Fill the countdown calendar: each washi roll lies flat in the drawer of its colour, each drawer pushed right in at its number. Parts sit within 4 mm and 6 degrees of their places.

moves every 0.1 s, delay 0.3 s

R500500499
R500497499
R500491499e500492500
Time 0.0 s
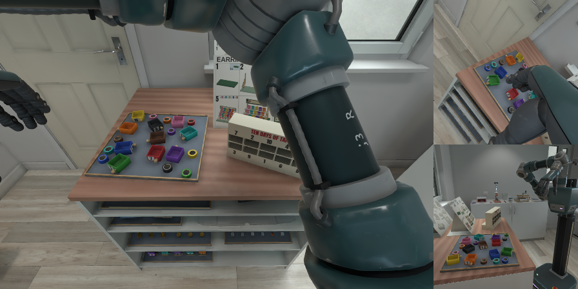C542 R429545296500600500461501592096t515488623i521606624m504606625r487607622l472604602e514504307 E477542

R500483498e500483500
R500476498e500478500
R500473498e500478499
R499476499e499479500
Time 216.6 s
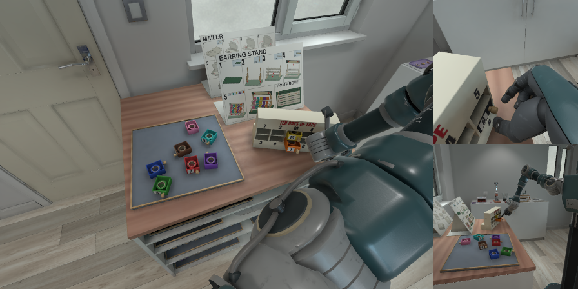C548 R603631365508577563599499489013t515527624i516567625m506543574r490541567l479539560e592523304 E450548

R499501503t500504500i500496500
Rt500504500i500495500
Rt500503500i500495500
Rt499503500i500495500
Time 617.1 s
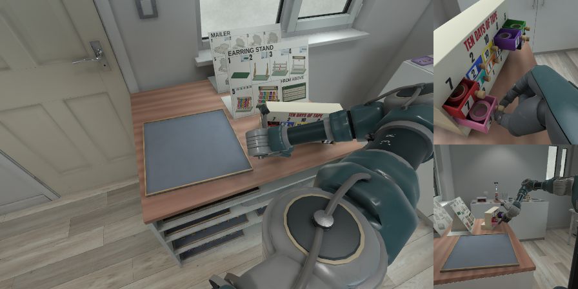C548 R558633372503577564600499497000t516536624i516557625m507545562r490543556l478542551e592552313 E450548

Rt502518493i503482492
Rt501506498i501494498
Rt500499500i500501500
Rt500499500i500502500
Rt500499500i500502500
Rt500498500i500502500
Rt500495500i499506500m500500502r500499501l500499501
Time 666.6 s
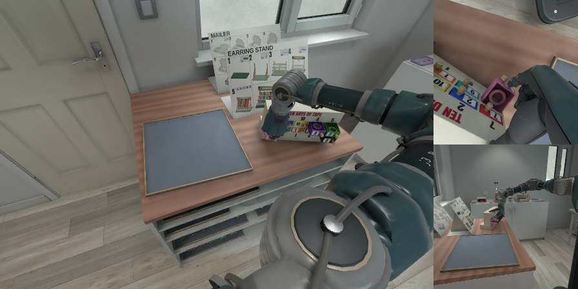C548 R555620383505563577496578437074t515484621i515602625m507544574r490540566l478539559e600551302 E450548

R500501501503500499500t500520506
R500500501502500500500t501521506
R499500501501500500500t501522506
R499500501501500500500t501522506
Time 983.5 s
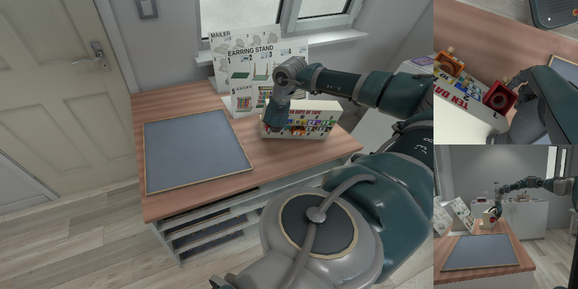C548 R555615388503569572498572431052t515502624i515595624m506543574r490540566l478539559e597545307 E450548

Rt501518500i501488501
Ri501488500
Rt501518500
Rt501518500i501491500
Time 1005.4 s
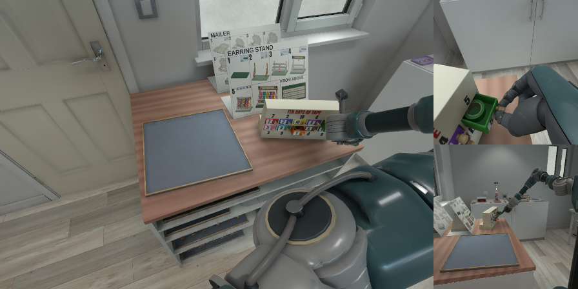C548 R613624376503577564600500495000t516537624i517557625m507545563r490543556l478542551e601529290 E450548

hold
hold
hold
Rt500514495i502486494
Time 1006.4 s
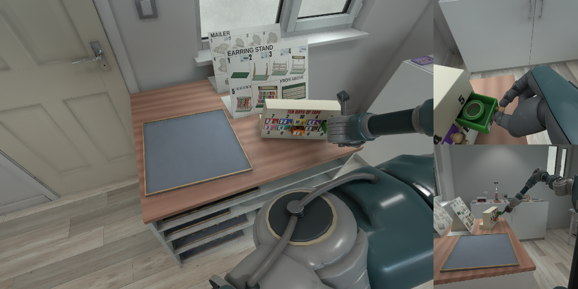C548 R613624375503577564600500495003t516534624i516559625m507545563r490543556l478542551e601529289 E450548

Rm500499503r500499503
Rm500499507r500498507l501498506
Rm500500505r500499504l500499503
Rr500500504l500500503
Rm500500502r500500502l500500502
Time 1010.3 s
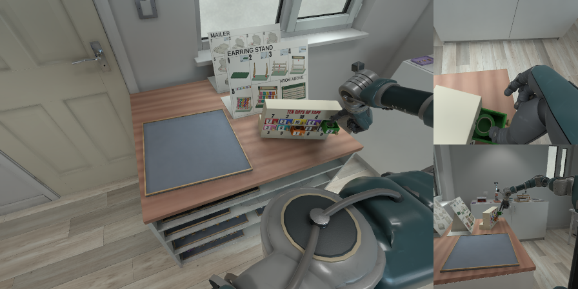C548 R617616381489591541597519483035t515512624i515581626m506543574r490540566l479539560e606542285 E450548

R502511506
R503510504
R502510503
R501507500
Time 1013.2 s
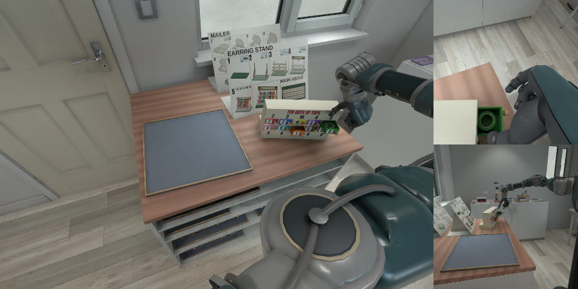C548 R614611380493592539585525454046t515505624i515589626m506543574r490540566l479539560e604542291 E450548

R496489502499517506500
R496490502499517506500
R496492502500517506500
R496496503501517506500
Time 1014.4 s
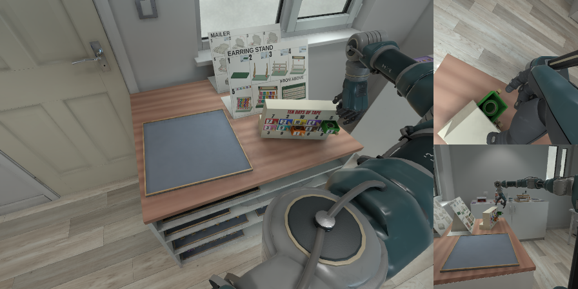C548 R611605383498591542523542412047t515504624i515589626m506543574r490540566l479539560e598548303 E450548

R499503499501508503500
R498501499
hold
hold
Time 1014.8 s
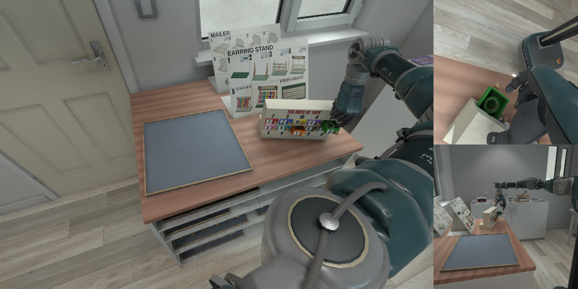C548 R610609384502589546500546411047t515504624i515589626m506543574r490540566l479539560e598549303 E450548

hold
R500504499502500500500
R500508498504500500500
R500511497507500499500
R499512497509500499500
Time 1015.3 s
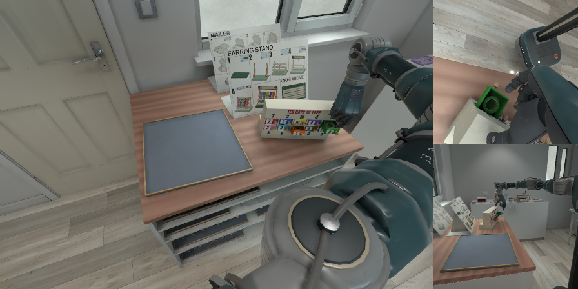C548 R610609384502589546497546411047t515504624i515589626m506543574r490540566l479539560e598550304 E450548

R499513497510500500500
R499515498509500500500e507509486
R499515498507499500500t501507501
R499513499505499500500t501510501
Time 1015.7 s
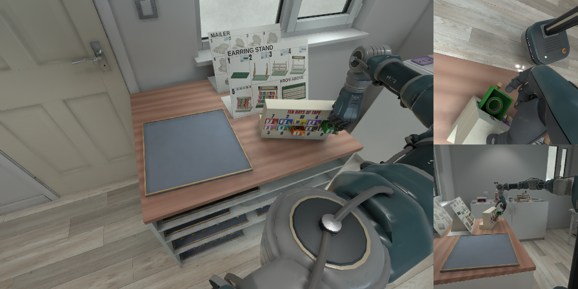C548 R611613384503584554497554416051t515501624i515589626m506543574r490540566l479539560e601550299 E450548

R499509502504500499500t501514501
R499504503503500499500t501517501
R499501503502500500500t501519501
R499500503501500500500t501519501
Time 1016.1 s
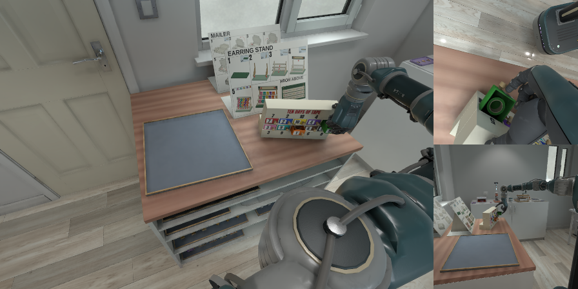C548 R611615384503575566497566425058t515494623i515589626m506543574r490540566l479539560e605552292 E450548

R499500502501500500500t501518500i500497500
R498501502501500500500t502518500
R498501501501500500500t502518500i500494501
Ri500492501
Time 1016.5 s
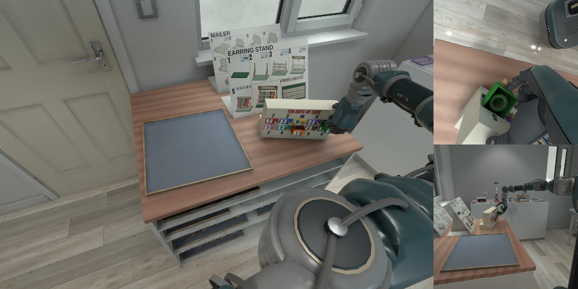C548 R611615385503571571498571429054t514499624i515593625m506543574r490540566l479539560e606553289 E450548

Rt501517500i500491501
Rt501517500i501490501
R499502501t501518500i501489501
Ri501489501
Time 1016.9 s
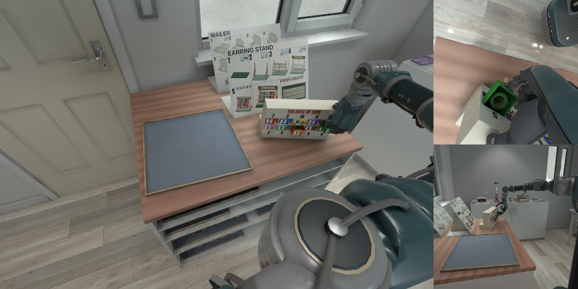C548 R610614385503569572497572431052t515502624i515595625m506543574r490540566l479539560e606553288 E450548

Rt501518500i501489501
hold
Rt501518500
Ri500491500
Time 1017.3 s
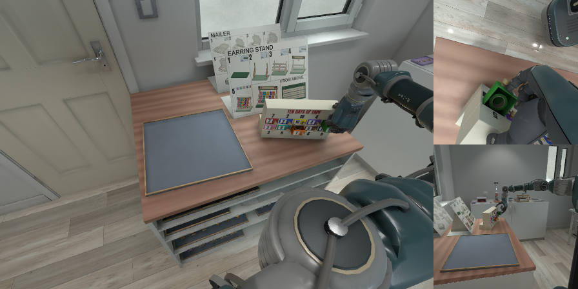C548 R611614385503569572497572431049t515503624i515591625m506543574r490540566l479539560e606553288 E450548

Rt501518500
R499504501501500500500
Rt501519500
Ri501494501
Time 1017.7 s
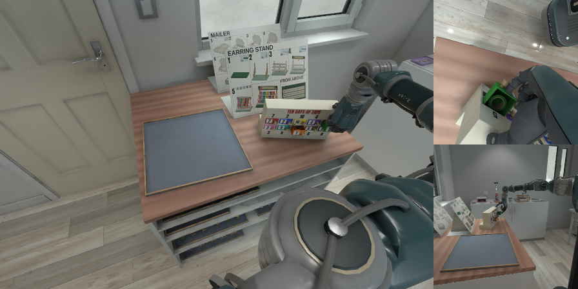C548 R611614385503569572497572431048t515503624i515589625m506543574r490540566l479539560e606553288 E450548

R499503501500500499500
Rt502519500
hold
R499504501500500500500
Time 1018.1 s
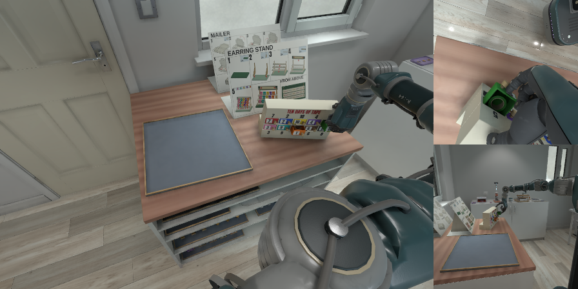C548 R611614386503568573497573432047t515504624i515588625m506543574r490540566l479539560e606553288 E450548

R499504501501500500500i500494501
R499505501502500500500
R499505501503500499500i500494500
R499504501503500499500
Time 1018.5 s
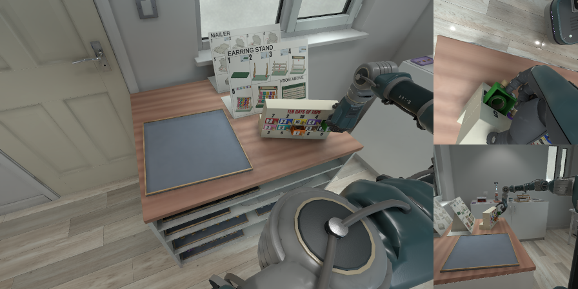C548 R611614386503567574497574433047t515504624i515589626m506543574r490540566l479539560e606553287 E450548

R499504501
hold
Ri501494500
hold
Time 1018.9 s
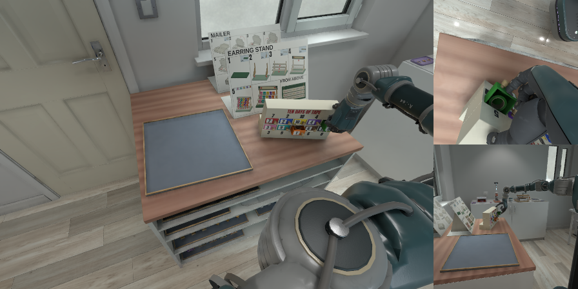C548 R611615386504564577498577436047t515504624i515589625m506543574r490540566l479539560e607553285 E450548

R499503501500500500500
R499504501501500500500i501495500
R499504501502500500500t502518499
Ri500495501
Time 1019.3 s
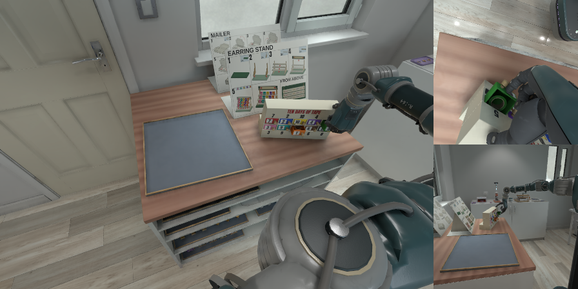C548 R611615386504563577498577437047t515504624i515588625m506543574r490540566l479539560e607553285 E450548

hold
hold
hold
R499501500494500500500t503517499
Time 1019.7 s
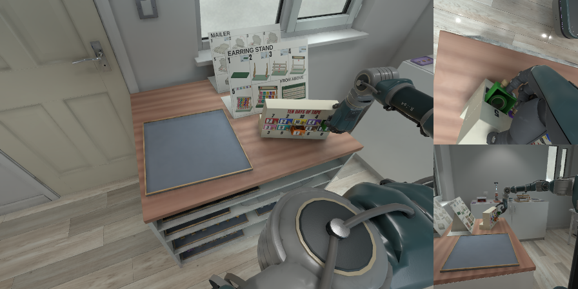C548 R611615386503561579498579439047t515505624i515589625m506543574r490540566l479539560e607554284 E450548

R499498500489500500500t503516500i500496501
R499494500487500500500t504515500
R499491501486500500500i501499500
R499489501486500501500t503511500i500502499e489497528
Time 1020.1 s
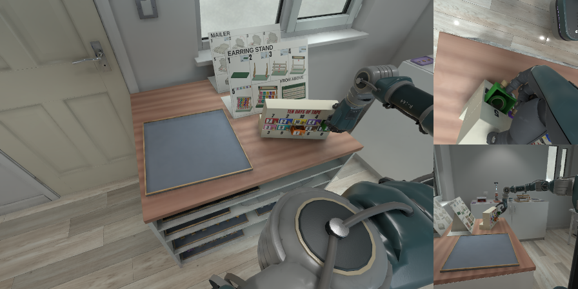C548 R611614386503565576498576435046t515505624i515588626m506543574r490540566l479539560e607553285 E450548

R499489499488500501500t504508500i500505499e490498523
R499492498493501500500t503503500e493498516
Rt501498500e497500508
Rt497490500
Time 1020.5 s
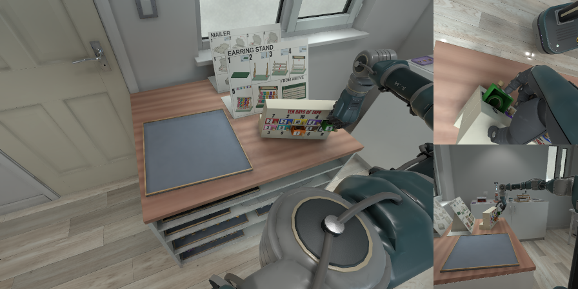C548 R611611386502578563497563422037t517514625i515587626m506543574r490540566l479539560e604551293 E450548

Rt496488500
hold
Rt498495500
hold
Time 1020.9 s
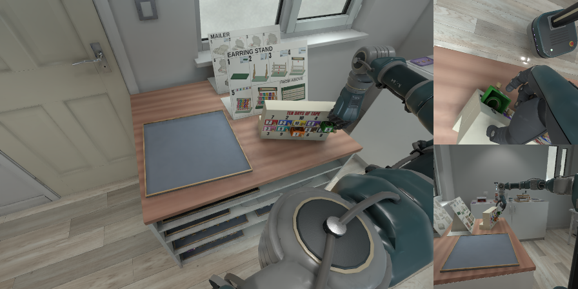C548 R610611385503580560497560420042t518510625i515591625m506543574r490540566l479539560e602552296 E450548

hold
R498499500
hold
hold
hold
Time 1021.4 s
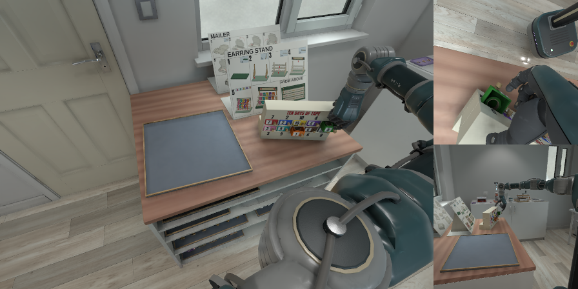C548 R610611385503580560497560420049t515503625i515591625m506543574r490540566l479539560e602552296 E450548

R499499499499500500500t500501500i500497500
R499499499498500500500t500503500i500495500
R499498500497500500500i500495500
R499498499497500500500t500503500i500495500
R498498499498500500500t500503500
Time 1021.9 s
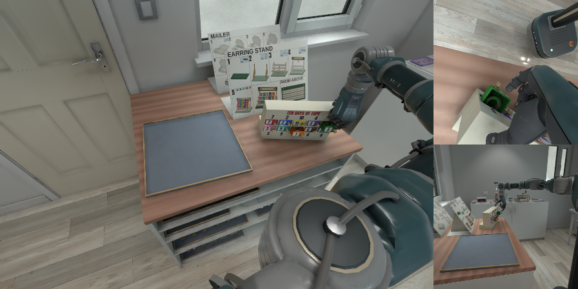C548 R610611385503581559497559420049t515503625i515590625m506543574r490540566l479539560e602552296 E450548

R499499499498500500500t500503500i500499500
R499498499497500500500t500499500i500499500
Rt500504500i500495500m500500499r500500499l500500499
R499499500499500500500t500501500i500501500m500500501r499500500l501500500
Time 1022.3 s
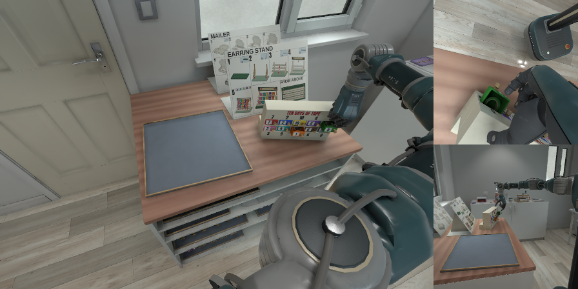C548 R610611385503583556497556417042t515506625i515584625m506543574r490540566l479539560e601551298 E450548

Ri500499500m500500501
Rt500500499i500503500r500500501
Ri500502500
R498500499
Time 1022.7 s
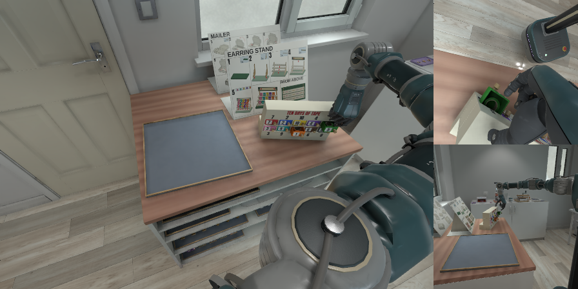C548 R610610385503584554497554416038t515509625i515581625m506543574r490540565l479539559e600551300 E450548

R498503498
R498507498502500500500t500500501
R499510498506500500500
R499512497510500499500
R499514496511500499500t500501500
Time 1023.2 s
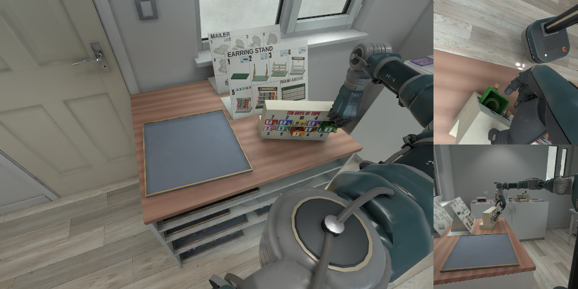C548 R610612385503584554497554416040t515509624i515584625m506543575r490540566l479539560e600551300 E450548

R500515497510500499500t500504500
R500515499508500500500t501508500
R499513499506500500500t501512500
R499508501505500500500t501516500
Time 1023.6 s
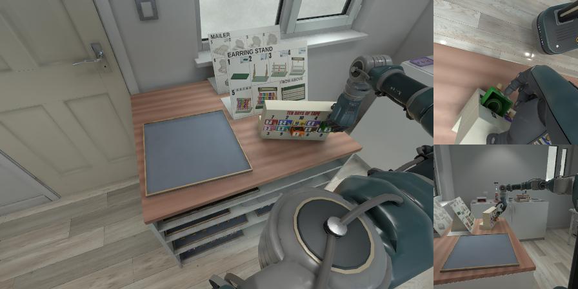C548 R610616385504575566497566425048t514501624i515584625m506543575r490540566l479539560e604552294 E450548

R500504502503500499500t501518500
R500502502502500499500t501520500e500506500
R499501502501500500500t501521500
R499501501501500500500t501521500
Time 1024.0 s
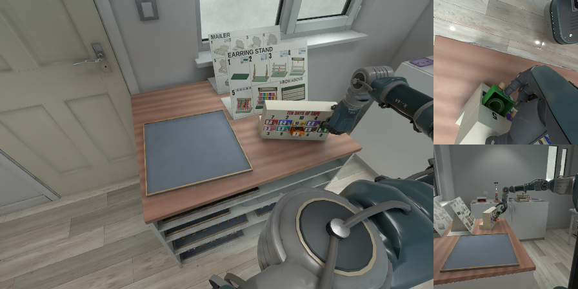C548 R610617386504567575497575433050t515499624i515584625m506543575r490540566l479539560e607554288 E450548

R499501501502500500500t502521499i500497500
Rt502521499
Rt502521499i500494501
Rt502522499i500493501
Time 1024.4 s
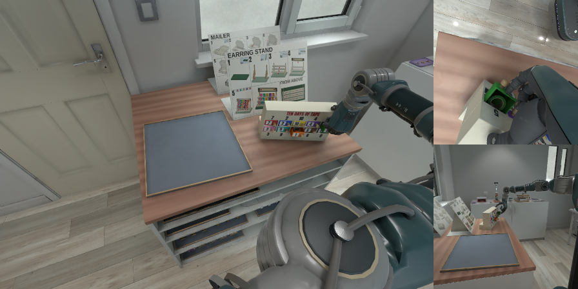C548 R610617386504564577497577436047t514504624i515588625m506543575r490540566l479539560e607556285 E450548

Ri500492501
Rt502523498i501491500
Ri501491500
Rt502524498i501490500
hold
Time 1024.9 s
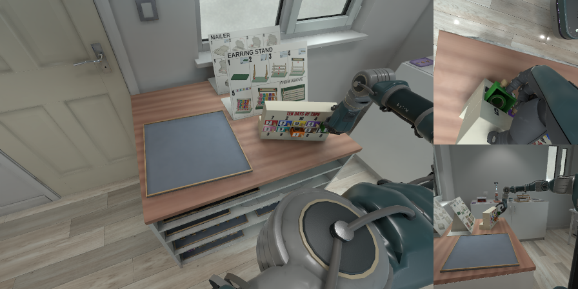C548 R610617387503563578497578437045t515506624i515588625m506543575r490540566l479539560e607556285 E450548

R499503500500500499500t502524498i500491500
R499504501502500499500t502525498i500491500
R500505501504500500500i501490500
R500505501505500500500t502525497i501490500
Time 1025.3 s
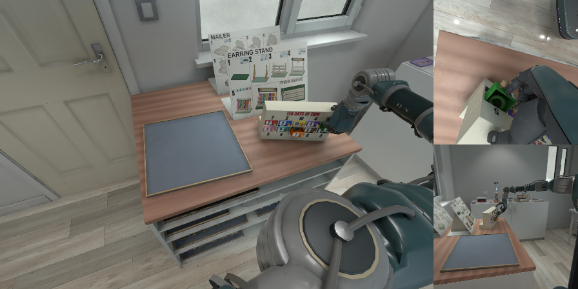C548 R610617387503563578497578437044t515506624i515586625m506543575r490540566l479539560e607556285 E450548

R499505501504500500500t502525497
hold
Ri500491500
Rt503525497
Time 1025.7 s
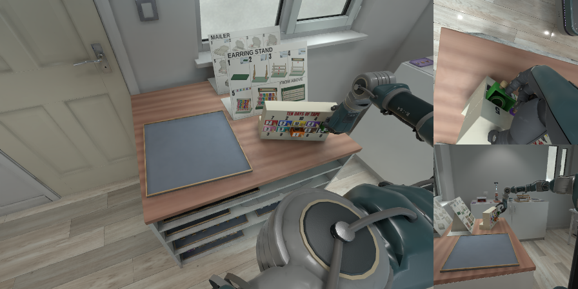C548 R610617387504558581498581442042t515508624i515585625m506543575r490540566l479539560e608557283 E450548

hold
R499504499500500499500
R500504500502500499500t504525497
R500505500503500500500i501491499
R499505501504500500500
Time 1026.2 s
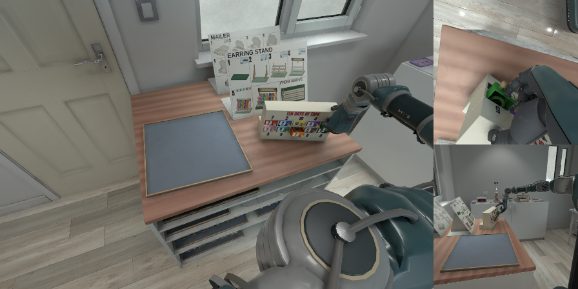C548 R610617388503556582498583444041t515508624i515585625m506543575r490540566l479539560e608558282 E450548

R499504501503500500500t504525497
R500504500502500500500t504525497i500491500
R500504500
hold
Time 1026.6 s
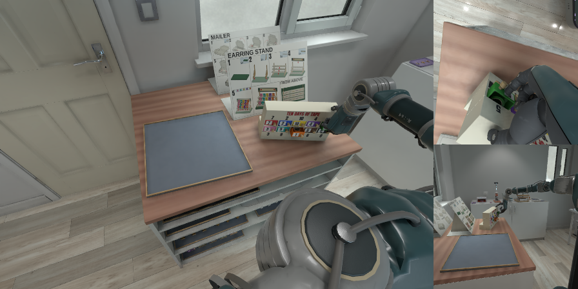C548 R610617388504552585498585448040t516509624i515584625m506543575r490540566l479539560e608558281 E450548

hold
R500504500502501500500i500492500
R500505501504501500500t505524497
R500505501505500500500
R499505501505500500500
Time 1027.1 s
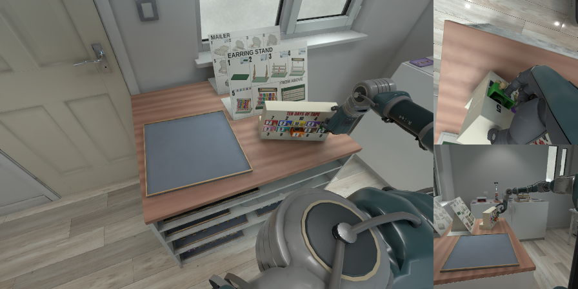C548 R610617388503551586499586449040t516509624i515584625m506543575r490540566l479539560e608559280 E450548

R500505501506500499500
R500505501505500500500
R500505500503500500500i500493500
R500504500i500494500
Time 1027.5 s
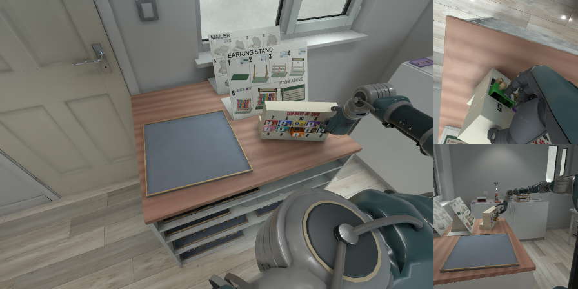C548 R610617389503544590499590456039t516510624i515583625m506543575r490540566l479539560e609560277 E450548

R500504500500501500500
Rt504522498i500495500
hold
Ri500496500
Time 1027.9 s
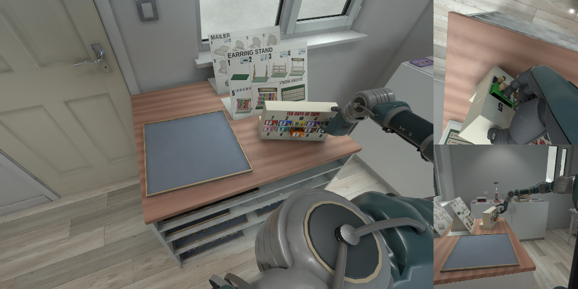C548 R610618389503540592500592460038t516510624i515582625m506543575r490540566l479539560e609561275 E450548

R500504500502500500500
R500505501505501500500i500497500
R500506502506501500500t504521498
R500506502506500500500
R500506502507500500500t504520497i500498500
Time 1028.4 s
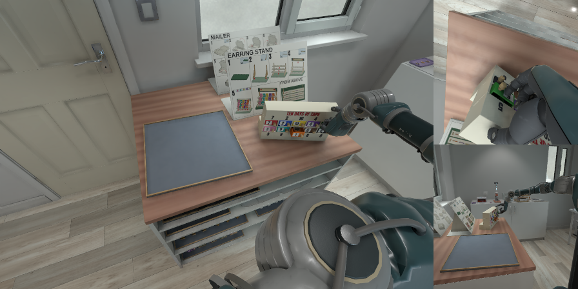C548 R610618389504537593500593463038t516511625i515583625m506543575r490540566l479539560e609562275 E450548

R500506502507500500500
Rt504519498
Ri500499501
Rt504518498i500500501
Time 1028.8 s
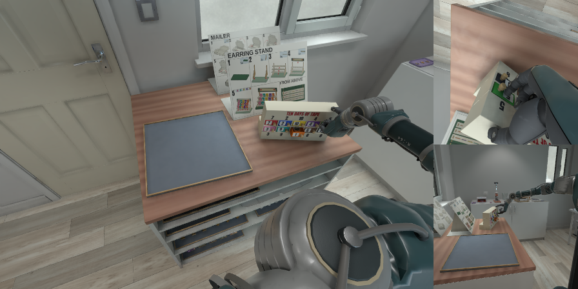C548 R610618390504528596500596472037t516511625i515582625m506543575r490540566l479539560e609564272 E450548

Ri500501500
R500504501t504518498i500502500
R500503499499501500500e500504500
R500502497496501500500t504517498i500503500
R500497497493500501500t503515499i500504500
R500491497490500501500
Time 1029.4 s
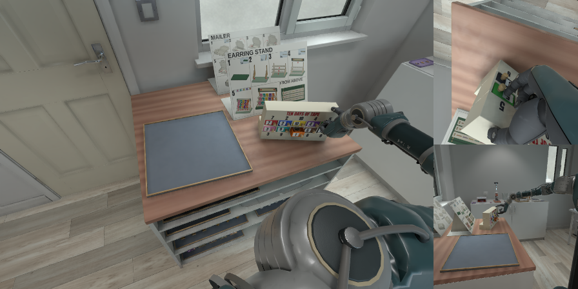C548 R610618390504526596500597474037t516511625i515581626m506543575r490540566l479539560e609565272 E450548

R501488498490501500500t502513499
R500489499491500500500t502508499
R499493499494500500500t501503499
Rt500498500
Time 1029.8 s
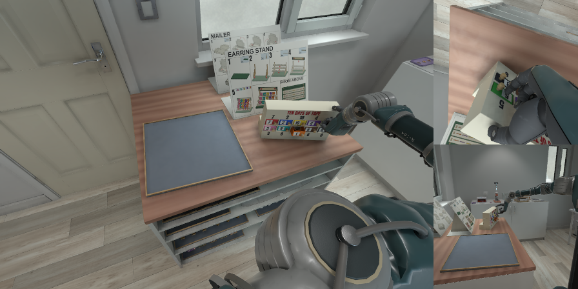C548 R610615389504534594499594466035t517515625i515586626m506543575r490540566l479539560e609561273 E450548

Rt498489501
Rt497487501
Rt497490500
R499499499
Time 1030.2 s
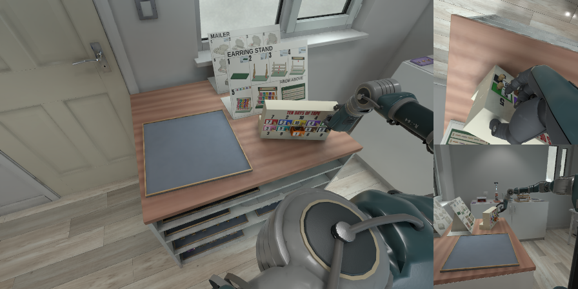C548 R610613389504543590499591457029t519521624i515586626m506543575r490540566l479539560e609558275 E450548

R498497497t499498500
R498494493
R498491488499499500500
R499491484498497499500t500503500i500499500
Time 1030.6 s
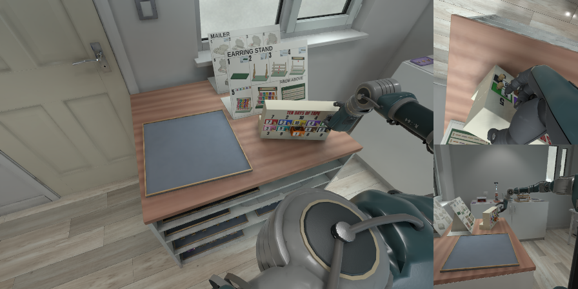C548 R610613389504542590499591458041t516509624i515586626m506543575r490540566l479539560e609558275 E450548

R501494486495493497500t500508500i500493500
R502499490492489495500t500510500i500489500e500496501
R503502494491487493500t500510500i500489500e499496507
R503504494491487492500t500509500i500488500e499494510
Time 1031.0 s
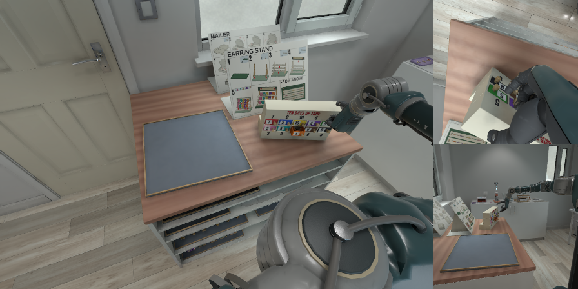C548 R610610384503544590500590456042t515508625i515586626m506543575r490540566l479539560e610556271 E450548

R503504494491486491500t500509500i500494500e499493510
R503505493490486491500t500503500i500493500
R502505494491486490500t500504500
R502505495492487490500t500503499i500494499m500500499r500500499
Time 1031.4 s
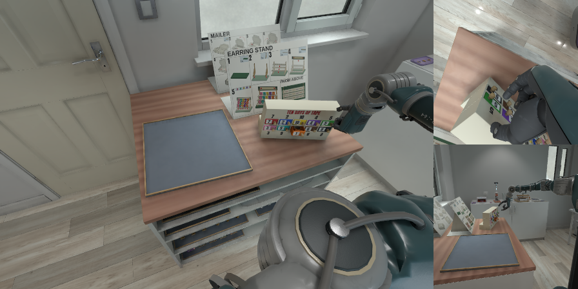C548 R611611380492554584516583447023t515520625i515573626m506543575r490540566l479539560e609553272 E450548

R502506495492487489500t501510498i501490498m500500497r500501498l500501498
R502506495493487488500t500501500i500501500m500501500r500501500l500501500
R502507496494487488500m500500501r500500501
R502508496494487488500l500500501
